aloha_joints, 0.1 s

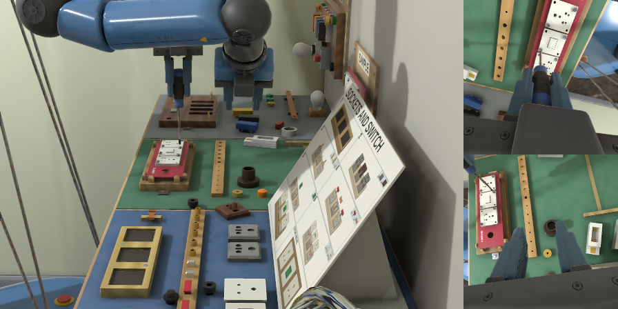R joints 14 14 82 42 -104 84, 510 -175 180, 0 67 -75, 100 0 -1, 37. L joints -36 4 101 0 -105 -49, 386 -4 154, 0 0 -100, -100 -8 0, 22. Torso joints 720. Base. Camera 487 -1382 510, 0 94 -34, 100 0 1
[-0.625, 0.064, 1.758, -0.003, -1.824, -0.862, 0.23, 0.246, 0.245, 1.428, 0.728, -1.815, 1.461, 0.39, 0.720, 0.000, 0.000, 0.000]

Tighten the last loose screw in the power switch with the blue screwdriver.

[-0.639, 0.063, 1.761, -0.001, -1.828, -0.403, 0.00, 0.247, 0.245, 1.428, 0.728, -1.815, 1.460, 0.39, 0.720, 0.000, 0.000, 0.000]
